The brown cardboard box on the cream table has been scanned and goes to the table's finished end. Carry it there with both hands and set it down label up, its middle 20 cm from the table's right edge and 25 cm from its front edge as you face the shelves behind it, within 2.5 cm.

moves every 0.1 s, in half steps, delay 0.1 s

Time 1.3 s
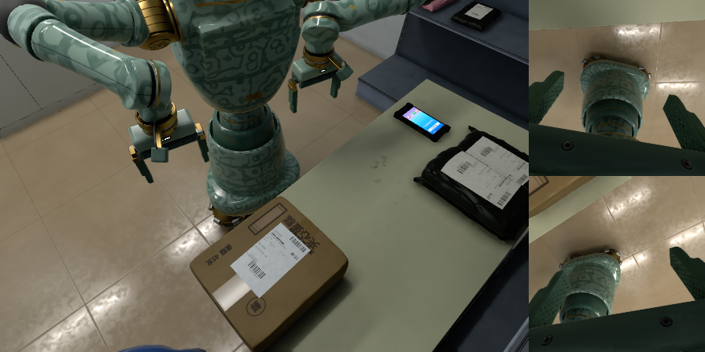C554 R448641355501600500409501458110e387579395 L525656418500600500410500457110e588599454

hold
R502498501
R504500501501502498500
R511500502502506494500 L499498502
R519500503502510491500
R527500503503514487500
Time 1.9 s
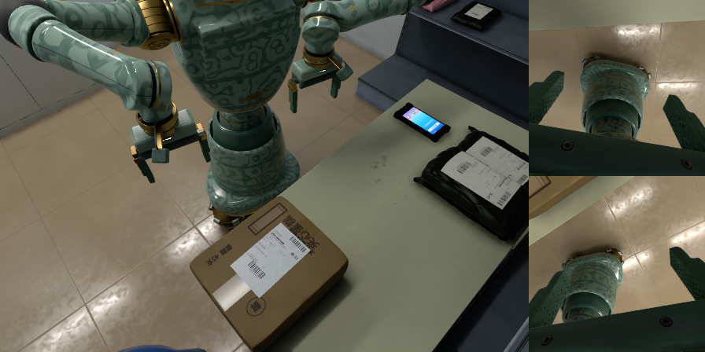C554 R449641355502600501408502460110e388580395 L525656418500600500410500457110e588599454

R536500502506518484500e505506494
R543498503509522481500e507506492
R553494504511526478500e505510491
R560492505515530474500e509514487
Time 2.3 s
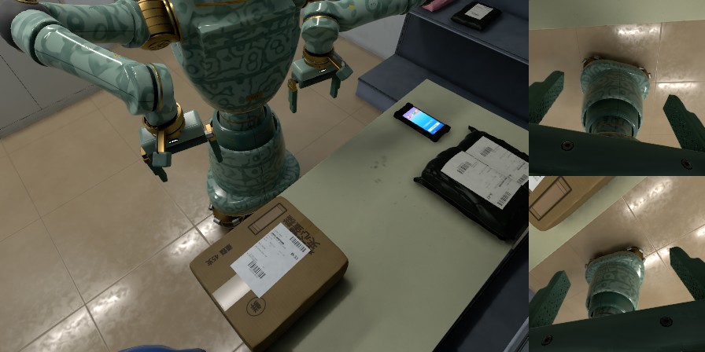C554 R456641356513599504405514473110e389581393 L525656418500600500410500457110e588599454

R565490502518534471500e506518487
R572486500523540467500e508520485
R578480499528544466500e508522485
R582472498533550462500e509524484
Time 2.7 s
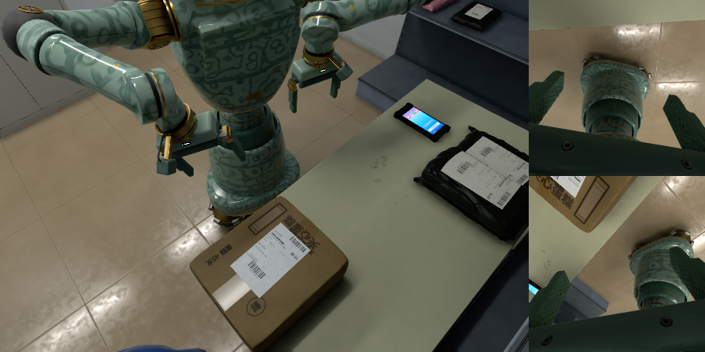C554 R470639356535593511406535500110e391584390 L525656418500600500410500457110e588599454

R585462492540554461500e510528482
R583454485547558459500e509528484
R582448476555560458500
R579438465564562455500
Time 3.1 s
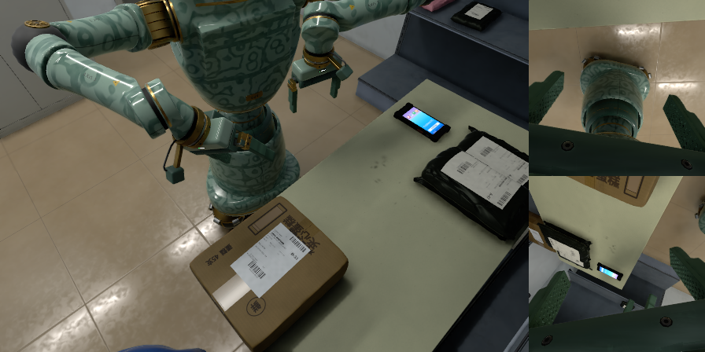C554 R488632354564575516428552546110e393589387 L525656418500600500410500457110e588599454

R571432453572564454500
R559428440582566452500
R543428424590566449500
R527432406597566447500
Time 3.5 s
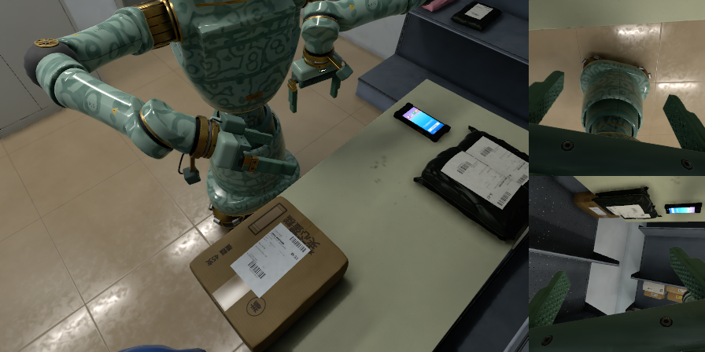C554 R503618344590542511475530592110e396597383 L525656418500600500410500457110e588599454

R510438389604564445500
R503448382600562444500
R508460395572558452500
R518470420538554466500
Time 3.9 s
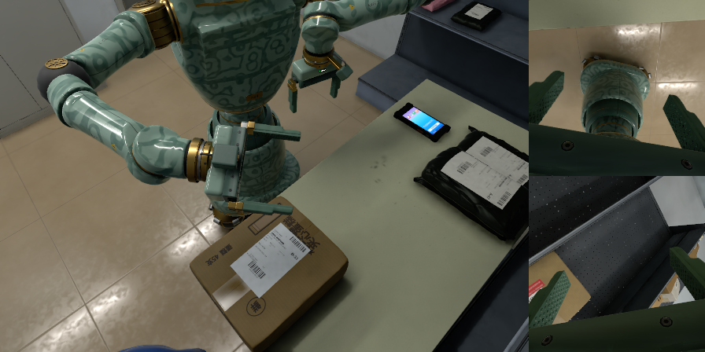C554 R506605322598505483518459589110e399605380 L525656418500600500410500457110e588599454

R522476439519550479500
R517480448515550483500
R508488454516550485500
R502496459518550486500
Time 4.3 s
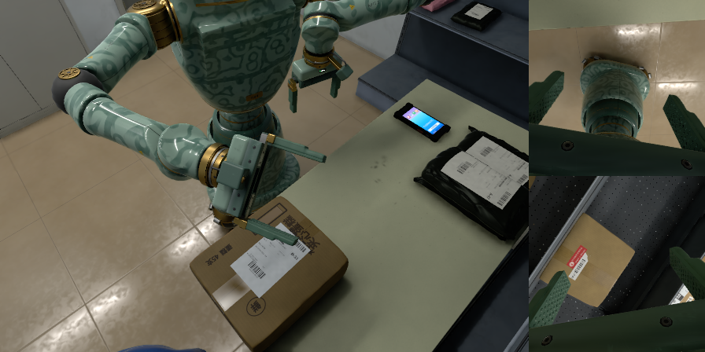C554 R510600307585495448537436568110e405608378 L525656418500600500410500457110e588599454

R494504465519550487500
R488508474521548489500
R480512483538546475500
R478508491569532440500e520494499
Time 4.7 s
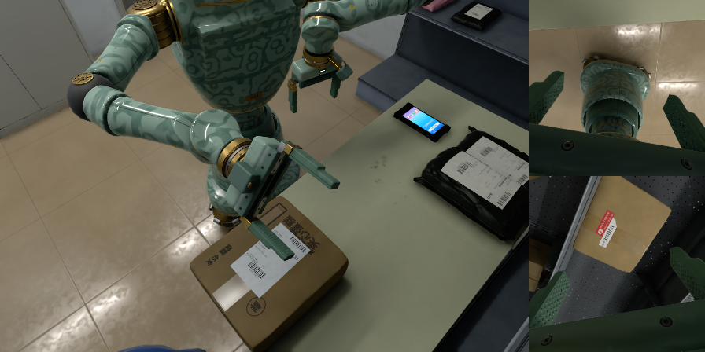C554 R509601299562497421550424542110e412610377 L525656418500600500410500457110e588599454

R483498498589518408500e503484503
R490486505594510393500e499484502
R488492508598510392500e490488502
R462524501597514405500e470504503
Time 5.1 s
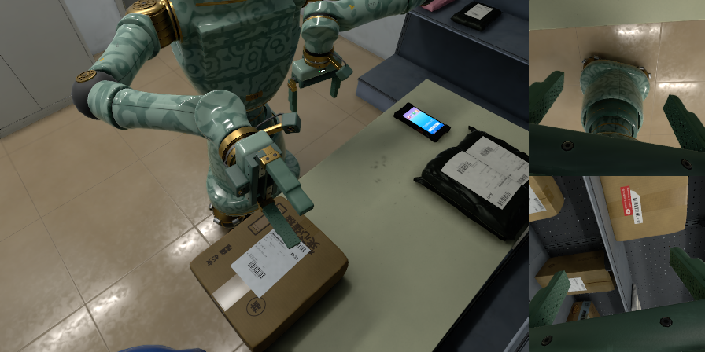C554 R505601298552514416498402482110e414608377 L525656418500600500410500457110e588599454

R421568489591516431500e448528505
R400590486583514451500e441542507 L499500502
R420568494582516452500e459538507
R460532510587518444500e492530501
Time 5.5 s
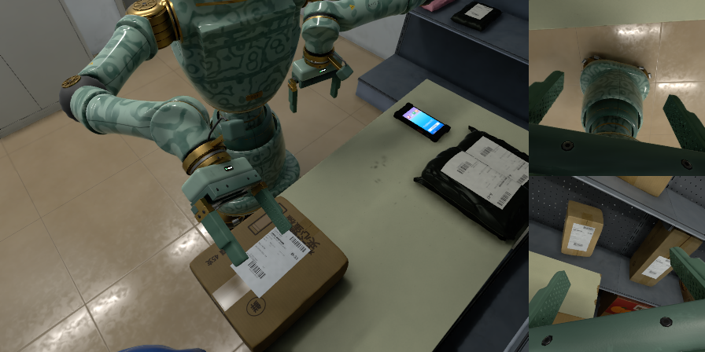C554 R491613296557537427447449432110e404613378 L525656418500600500410500457110e588599454

R487510523590516440500e511524496
R498500530590510441500e517522496
R498492536587506444500e515522498
R500484543582500447500e513524498
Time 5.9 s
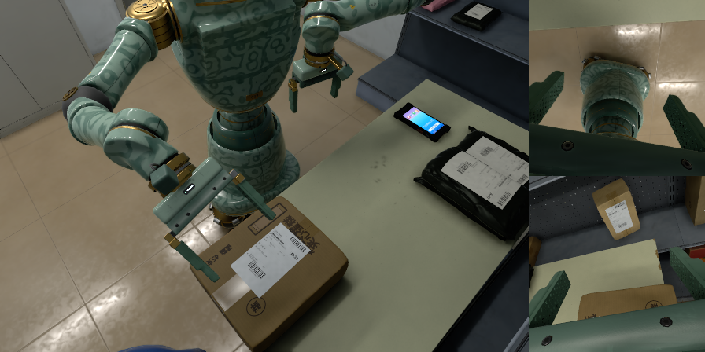C554 R486617300570550450433524430110e404619378 L525656418500600500410500457110e588599454

R499474544576494450500e511522499
R494468543571490450500e511522499
R486468541562488456500e508522499
R478482537544482475500e508514499
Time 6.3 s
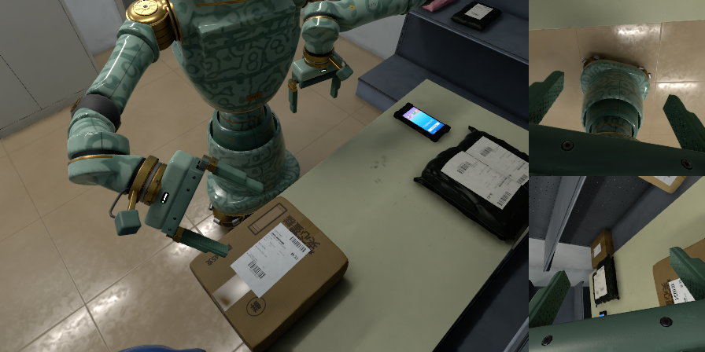C554 R485613309589540479455580460110e406623378 L525656418500600500410500457110e588599454

R478516528511478502500
R477546520481476531500
R471560512462474546500
R465558504459476549500
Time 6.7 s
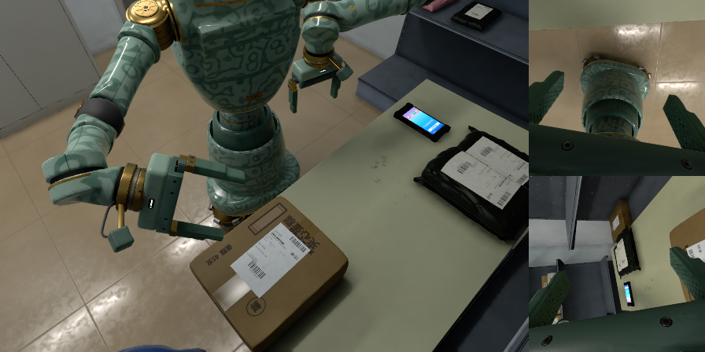C554 R481616315591540497461585465110e407625378 L525656418500600500410500457110e588599454

R462552498465478546500
R460542497471480541500
R463532497477482535500
R467524498481484528500
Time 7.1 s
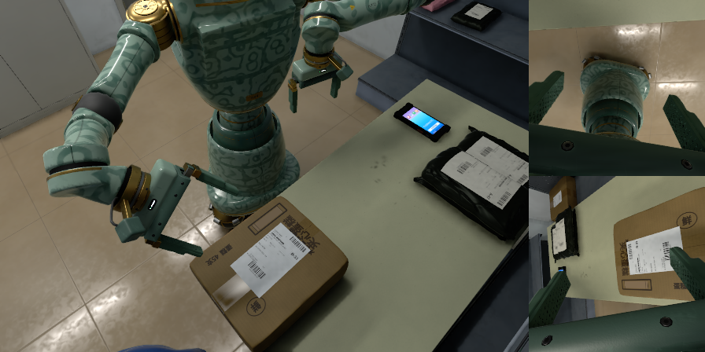C554 R473627315574567497445557438110e408621377 L525656418500600500410500457110e588599454

R473518497486488522500
R480510498491492516500
R487504499495494509500
hold
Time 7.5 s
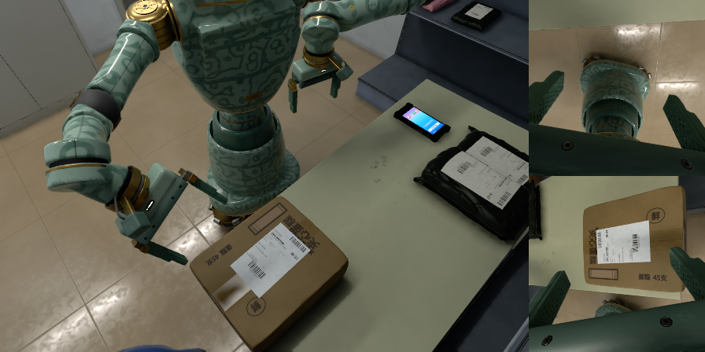C554 R467631314561579495444539427110e408619377 L525656418500600500410500457110e588599454

R499500502
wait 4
R500498503
hold
hold
L496492480494498500500
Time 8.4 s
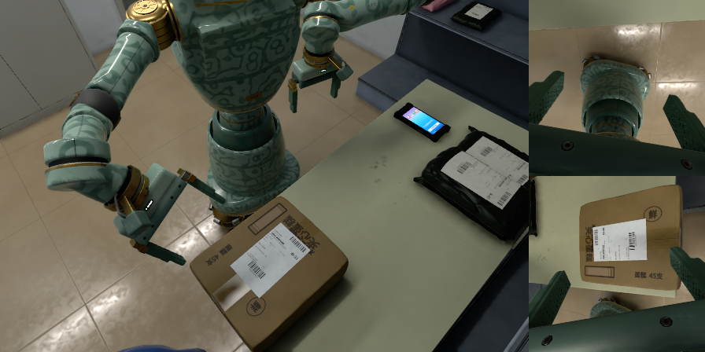C554 R466631314561579495444538427110e408619377 L525656418500600500410500457110e588599454

L493486459490498502500
L490478435483498504500
L488474417478496504500
L484468403475494504500
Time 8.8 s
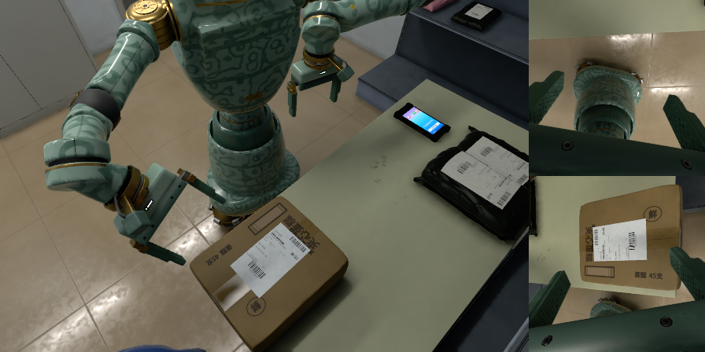C554 R466631314561579495444538427110e408619377 L524653410499600493410496456110e586599452

L484466398475494504500
L485464393472494505500
L483464392471494506500e468518469
L483462392471494506500e464518468
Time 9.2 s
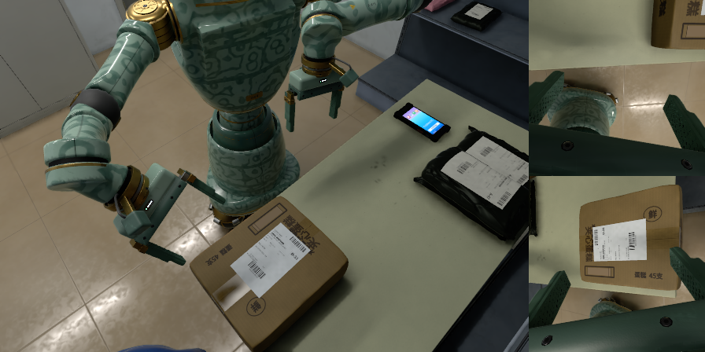C554 R466631314561579495444538427110e408619377 L521646388496597476412485454110e580599446

L485462393472494505500e461518468
L483462395470494503500e457512470
L483464395471494506500
L485464402472496505500
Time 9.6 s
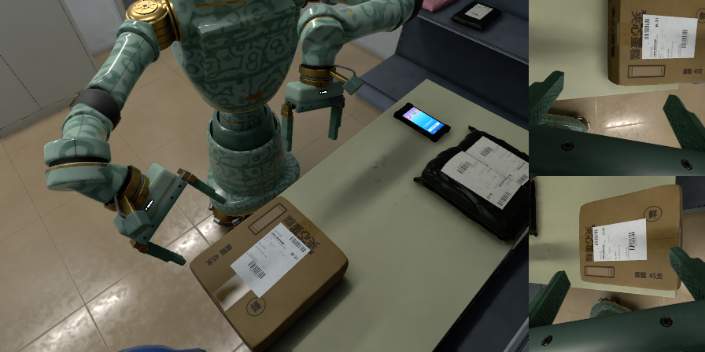C554 R466631314561579495444538427110e408619377 L518639365495590457415474455110e571603439

L488468414475496504500
L490474433480496504500
L493482451485496502500
L496490475
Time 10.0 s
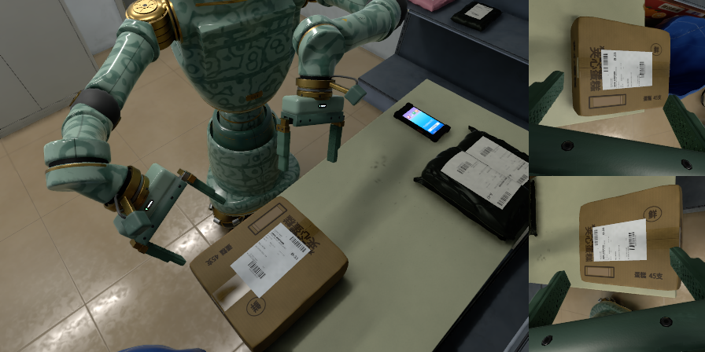C554 R466632314561579495444538427110e408619377 L515633347493582443417464457110e562604434

L498494493
L500496500
hold
E498499
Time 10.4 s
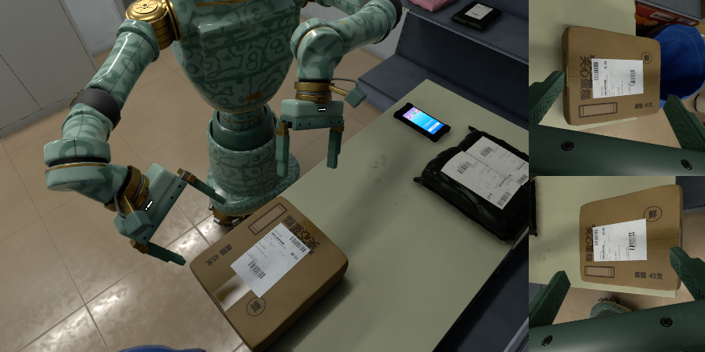C554 R466631314561579495444538427110e408619377 L515631344494580440418462458110e560604433

E481491
E452477
E420461
E399451
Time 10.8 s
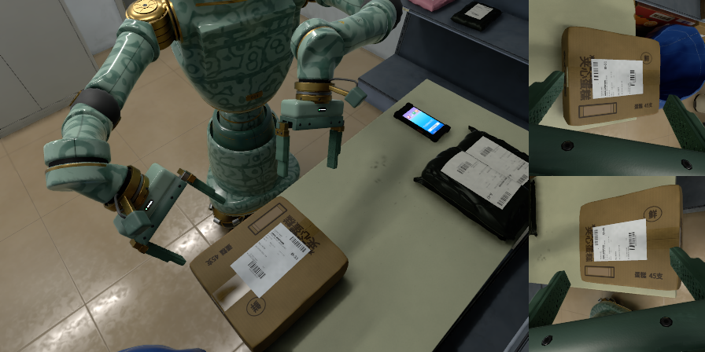C554 R466631314561579495444538427110e408619377 L515631344494580440418462458110e560604433

E397450
E416460
hold
R500498502
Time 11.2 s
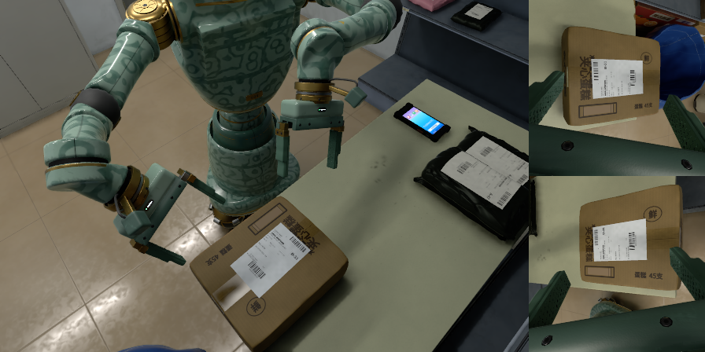C554 R466631314561579495444538427110e408619377 L515631344494580440418462458110e560604433

hold
hold
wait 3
R500500502 L500500502
R500510500e498508498 L500510500e503518496
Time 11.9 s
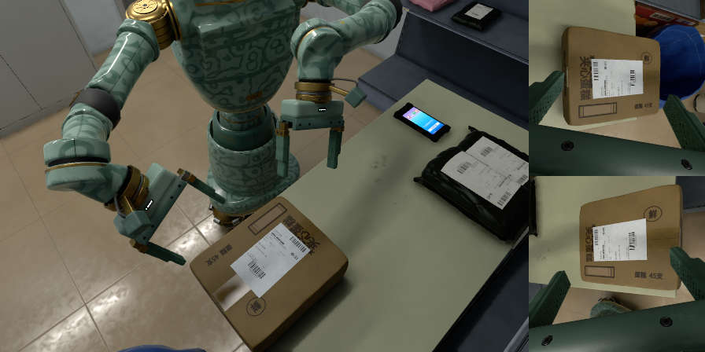C554 R466631314561579495444538427110e408619377 L515631344494580440418462458110e560604433

R500524498502500502500e497524493 L500524498e506536491
R500538498e496544489 L500538498e510550485
R502548498e490558488 L502548498e515558484
R502554500e485562490 L500554500500500502500e515562484
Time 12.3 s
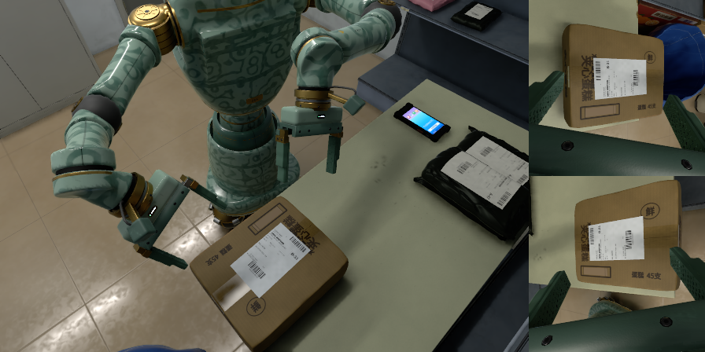C554 R466637314560580496443538427110e407624376 L515637343494580440418462458110e561611432

R500552502e485558490 L500552500e515560484
R500544500e487552490 L500546500e512552486
R500540500e489548490 L500542500e512546486
R500536502e489546490 L500536502e512542486
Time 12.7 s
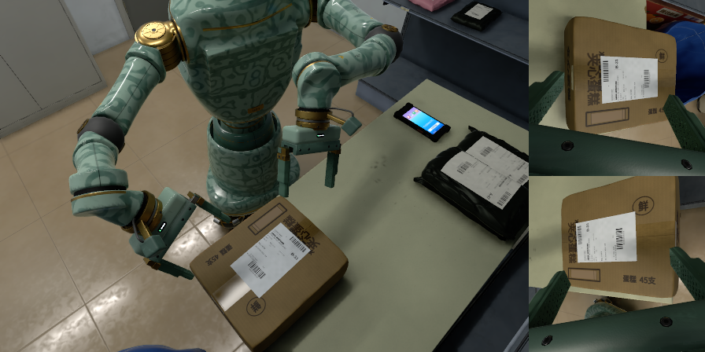C554 R467648313560580496443538427110e404636374 L515648343493580440418461458110e564624428

R498538502e487546490 L500536502e512542486
R500536502e489544490 L500536502502500500500e512542486
R500536502e489542490 L500538502e512540486
R500536502e487542490 L500536502e512540486
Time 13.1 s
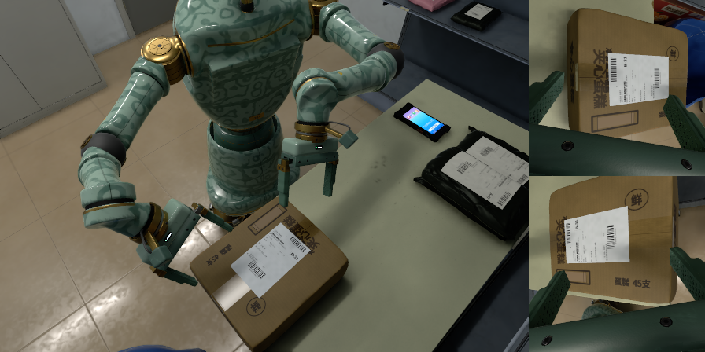C554 R467657313560580496443538427110e402646371 L515657343493580441418461458110e567633425

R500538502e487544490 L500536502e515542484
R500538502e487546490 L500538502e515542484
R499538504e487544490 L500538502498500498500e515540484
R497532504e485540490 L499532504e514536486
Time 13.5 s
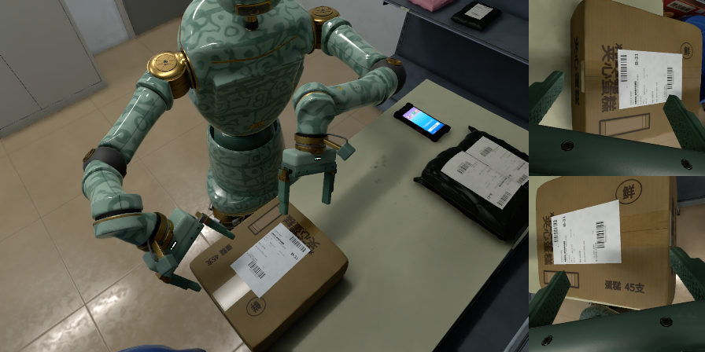C554 R467665313560580496443538427110e399656369 L515665343493580441418461457110e570642422

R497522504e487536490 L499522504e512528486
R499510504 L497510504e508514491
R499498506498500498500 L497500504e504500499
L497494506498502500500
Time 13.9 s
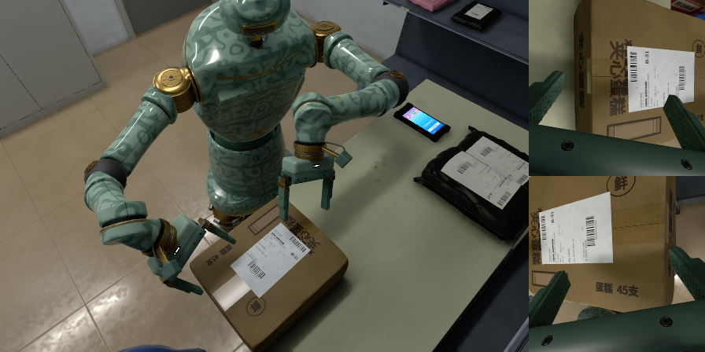C554 R467670314560580496444538427110e397663367 L515670343494580440418462458110e573647419

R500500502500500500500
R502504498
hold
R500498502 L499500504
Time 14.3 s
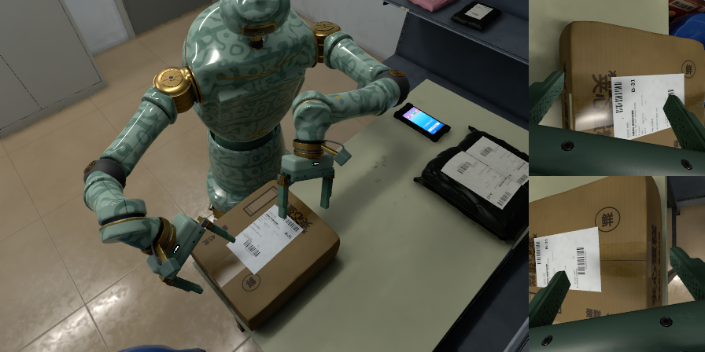C554 R466670314560580495444538427110e397663367 L515670343493580440418462458110e573647419

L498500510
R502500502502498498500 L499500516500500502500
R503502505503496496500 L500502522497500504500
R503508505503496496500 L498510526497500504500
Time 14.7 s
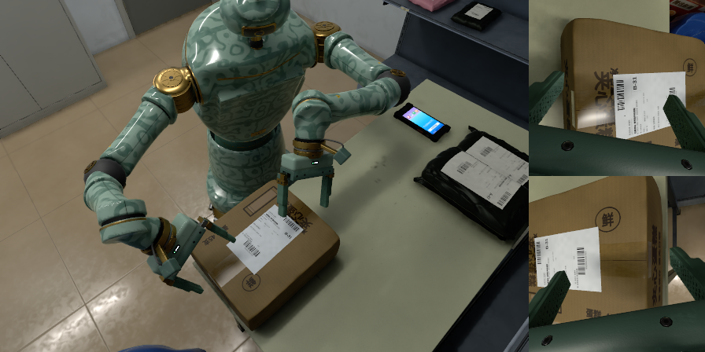C554 R467670314561579496444539427110e397663367 L515670345493579440418461459110e574647420

R503522505503496496500 L494522525497500504500
R505534505503496496500 L489532518497500504500
R507540507503498496500 L482540511
R507538507503498496500 L479540507498500502500
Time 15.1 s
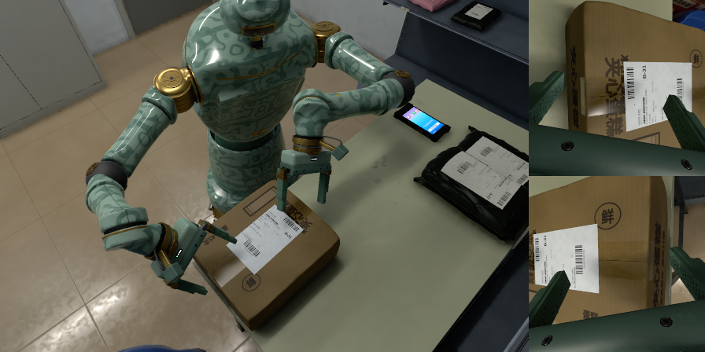C554 R468674315563578500448542426110e397666368 L513674350491578438419458460110e578650421

R507530509 L479530505498502502500
R510518512500498498500 L482518501
R514506514 L483508493
R516500515 L482502487
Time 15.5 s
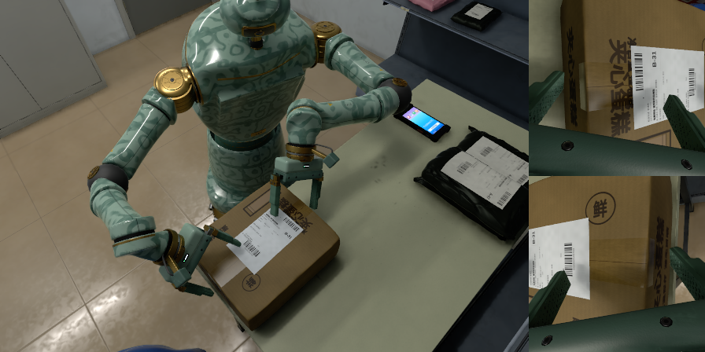C554 R469681317564577501449544426110e395670369 L509681351489577437419457461110e576655420

R516500515 L484500487
R514500514 L485498490
R516498517 L483498489498500502500
R518498517 L483496489
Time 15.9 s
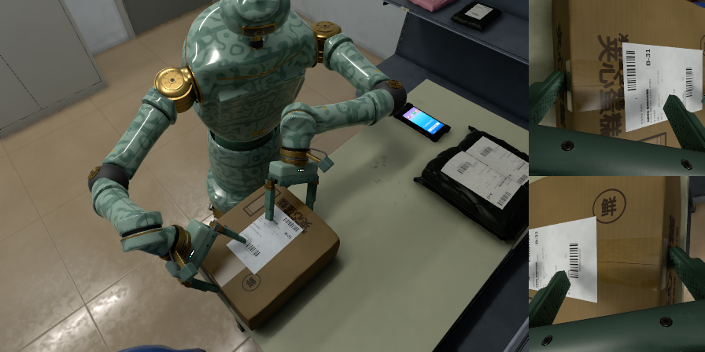C554 R472681318564577500448543426110e395670369 L507682348491578438419458459110e573654419

L485496490
L485496492
hold
hold
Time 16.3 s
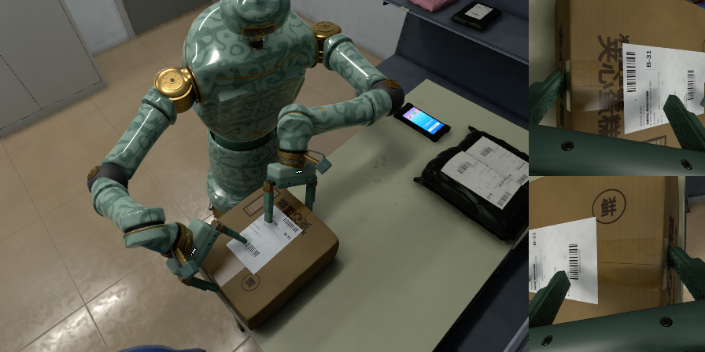C554 R472682319562578498446541426110e395670369 L506682348493579439419460458110e571653418

R516486517 L487484494
R516472515 L487470494
R518450513 L489448494
R522434514 L493434495
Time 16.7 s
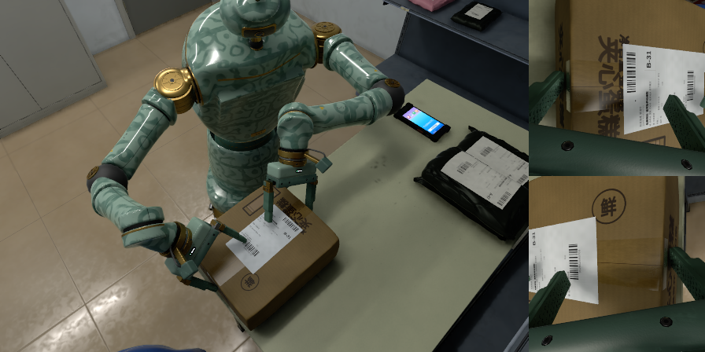C554 R472679318562578498446541427110e395669369 L506679347493579439419460458110e571652418

R528430513 L499430492
R531438509 L502436490
R527458510 L497458491
R520478513 L491478494
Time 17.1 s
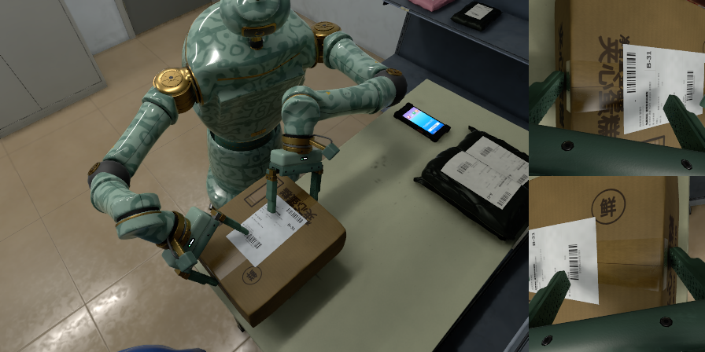C554 R474667317562578498446541427110e400662366 L509667346492579439419459458110e570645419

hold
hold
hold
R528490513 L499492492
R541490507503494494500 L513492484493506505500
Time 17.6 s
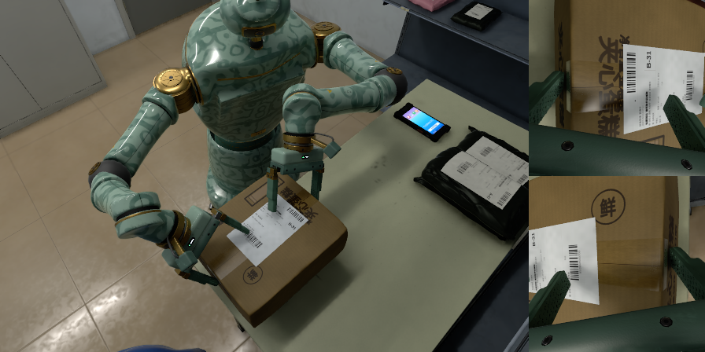C554 R474667317562578498446541427110e401661366 L509667346492579439419459458110e570645419

R557490499 L528492476
R566490494503494492500 L537490473
R572490491503494492500 L543490470495506507500
R577490490503496492500 L550492467
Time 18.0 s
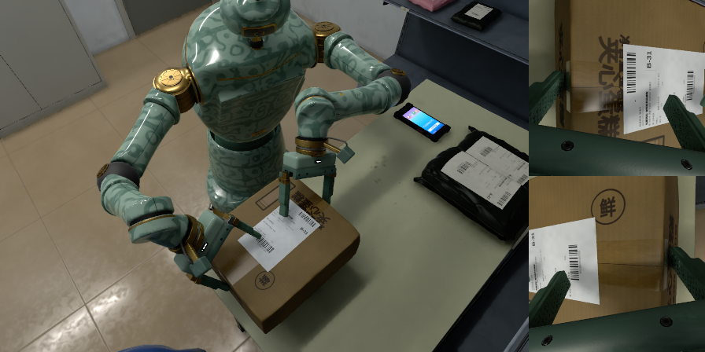C554 R482667314562579498445541427110e408660363 L517667342492579439418460459110e574647420

R579494488 L552494468493506505500
R579498488 L550498467
R572508491503496492500 L543508470493506505500
R568520495 L537520472
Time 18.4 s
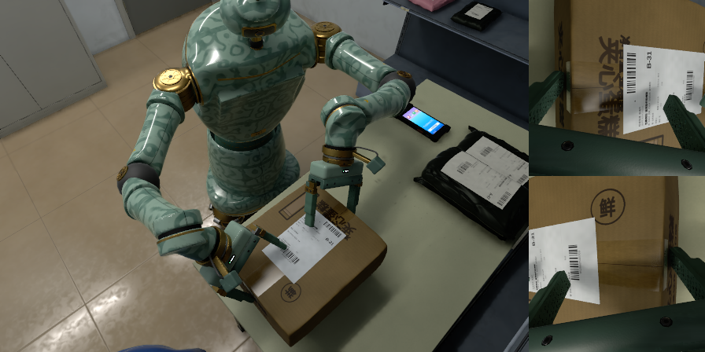C554 R494668308562579498445541428110e422658360 L530668336491579439418459460110e578650422

R557532499 L526532478
R546538505 L515538484
R531532511 L499532492
R520524513 L488522496
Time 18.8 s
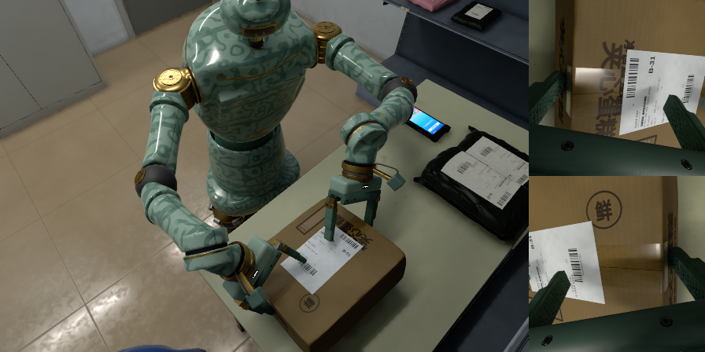C554 R503676304562578497444542428110e430661360 L539676332490579439418459461110e581657423

R516516517 L482514497
R516510517 L482510497
hold
R518496517
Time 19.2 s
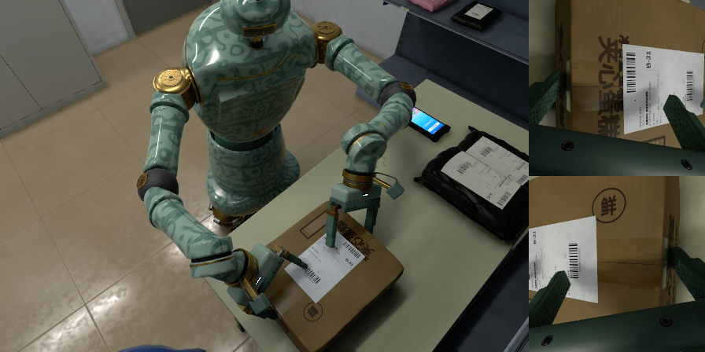C554 R504682304562578497444542428110e430664360 L540682331490578439417459461110e582660424

L484496497
hold
R516496515
R507496507 L493496505
R496494499503494494500 L504496513
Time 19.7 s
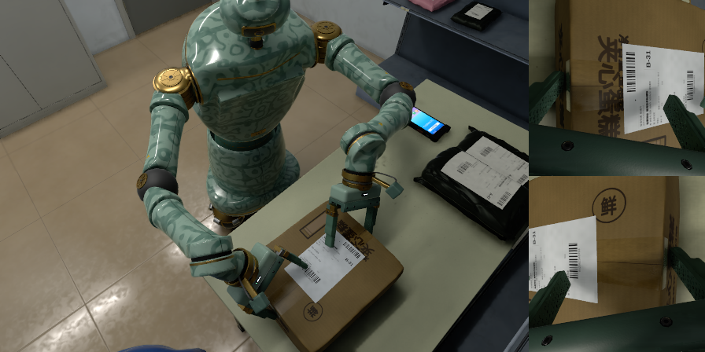C554 R504682304562578496444541428110e429664360 L540682332491578439417460461110e582660424

R485490490 L517490519497502506500
R475482482500500500500 L527482523500500500500
R471468489495504505500 L518468527505496495500
R469452501490508511500 L505452529508494489500
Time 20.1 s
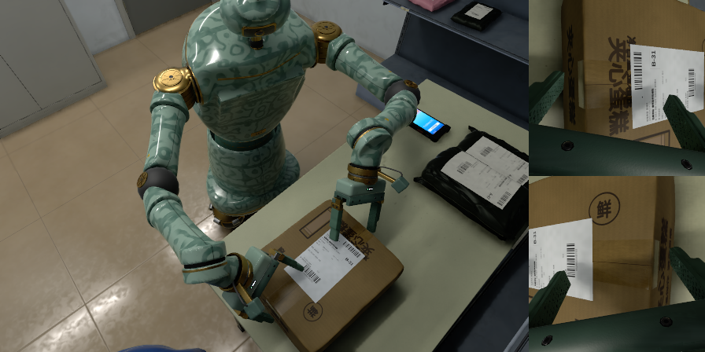C554 R501680301563578498446542428110e430663360 L543680335489577438418458462110e586661427

R469438513488510514500 L495438532512490486500
R471432520487512516500 L486432534515488484500
R472434524487512516500 L480432533513490484500
R478438525487510516500 L481438529511492483500
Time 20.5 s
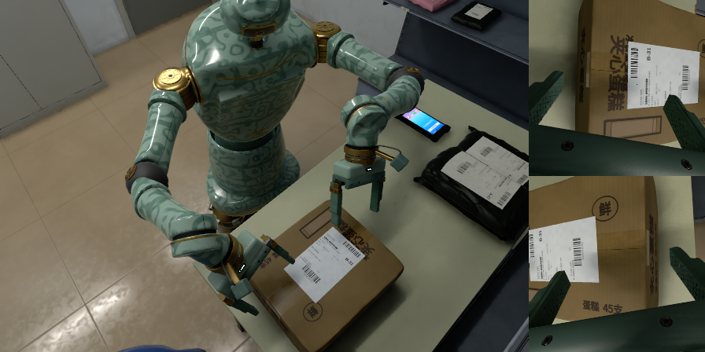C554 R495669303555583487437531429110e424657360 L543669341500583444417469454110e584648426

R485452520490506513500 L486454522510492487500
R490466513495504507500 L492468513507494493500
R493482507497502504500 L495482505505496497500
L497492504
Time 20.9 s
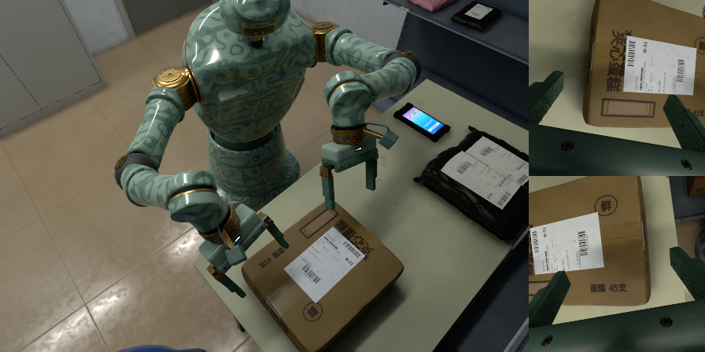C554 R491658307546586478431520431110e421650361 L540659346511586450417480447110e578637425

R500498502500500500500
hold
hold
hold
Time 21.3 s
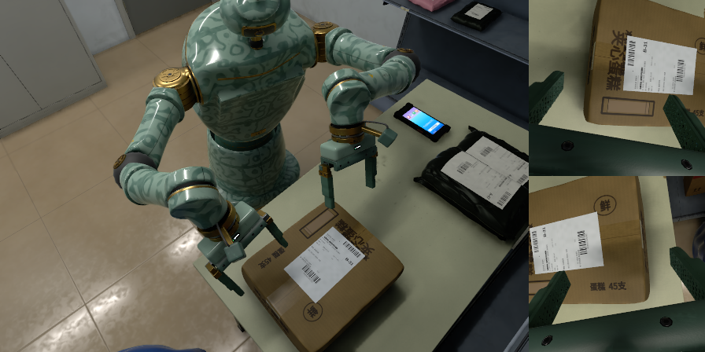C554 R491658307546586478430520431110e421650361 L539658346511586451418480447110e577636424

hold
L500496502
hold
hold
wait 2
